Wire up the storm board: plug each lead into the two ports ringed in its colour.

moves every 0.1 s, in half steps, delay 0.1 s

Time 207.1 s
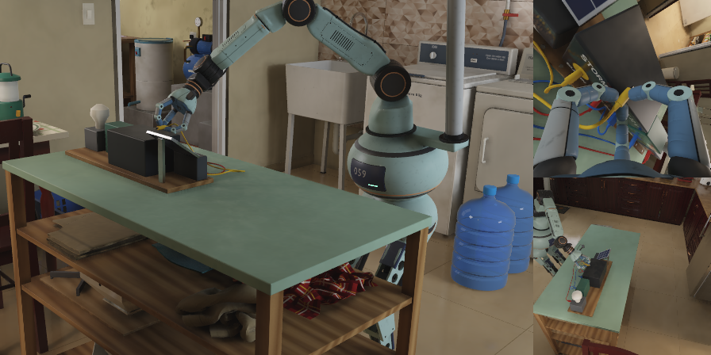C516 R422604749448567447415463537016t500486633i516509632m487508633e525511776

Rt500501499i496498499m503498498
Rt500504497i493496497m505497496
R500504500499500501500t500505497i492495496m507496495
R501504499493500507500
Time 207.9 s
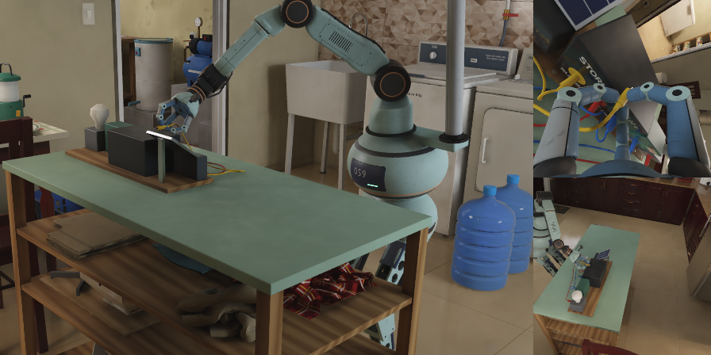C516 R422604749443556440418459541012t500487632i514508631m489507632e524512778

R501502504470500532500
R502498509473502529500
R506494513479502521500i498499499m505495496
R519494521488500513500t500503498i499500500m504495496
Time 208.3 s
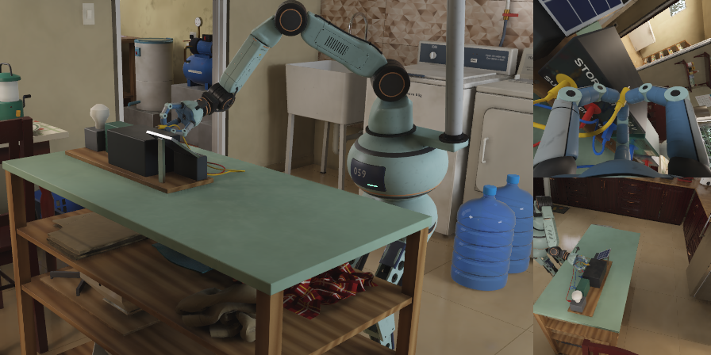C516 R423603749432526431429452552011t500487632i512507630m489507632e520519781

R528492529495500507500t500502499i501500501m503496498
R528494529m503496497
R521498521
R511502512t500503498
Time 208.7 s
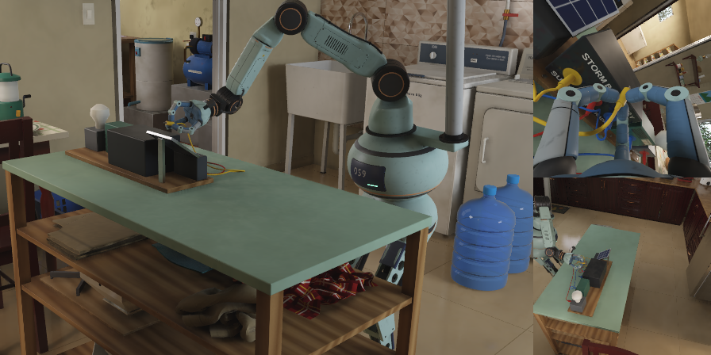C516 R428601754431521431431451554011t500487632i513507631m489507632e520518784

hold
hold
R500500500
R503500500t500504498i498499499m504494497
R513504499499500499500t500507495i494497496m507492493
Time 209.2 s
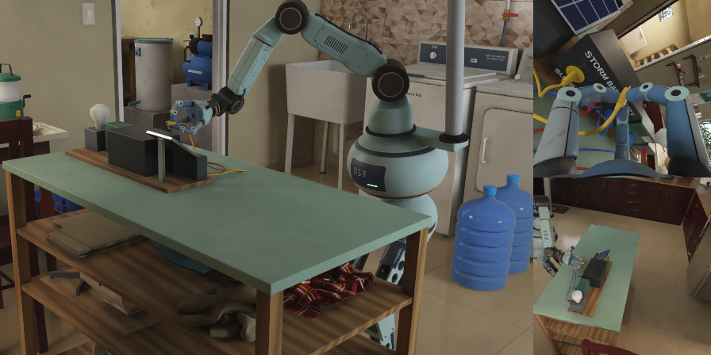C516 R429602756431521431431451554012t500487632i513507631m489507632e520518785

R527508495497502497500t500508495i492496495m510491492
R547514490496504496500t500509494i492496495m511491491
R566518484495504497500t500509495i494496497
R578524479496504496500
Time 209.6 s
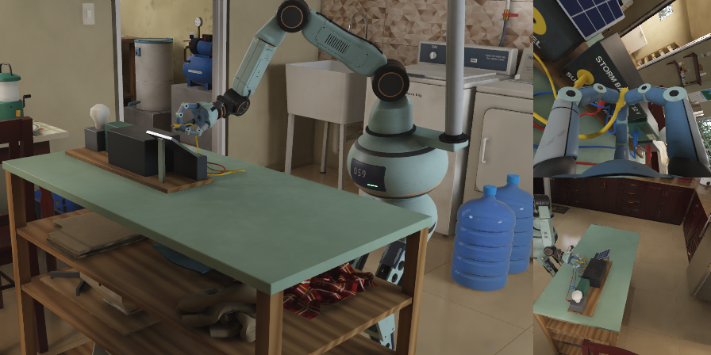C516 R435604755430521431431453556009t500488631i510506629m489506631e522516784

R579528475495504494500t500509494i494496497m511490491
R577534466496502496500t500511493i492495495m513489489
R571538459497500497500t500512491i491494493m514488487
R553540451500498500500t500509494i495497497m510490491
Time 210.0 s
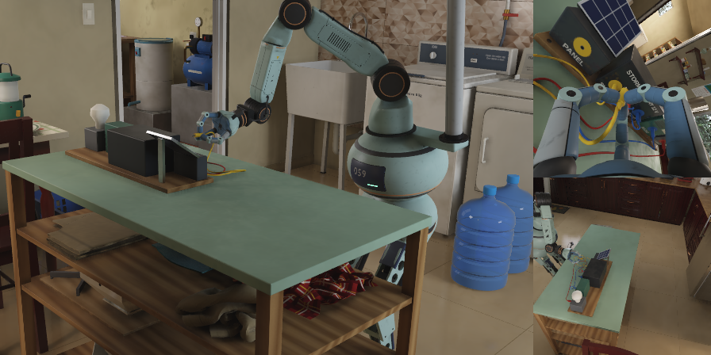C516 R452610749429521433432458559009t500488632i510506630m489506632e523514780

R536544441501496504500
R518544436501494510500
R501538438501494513500
R493530453499496511500
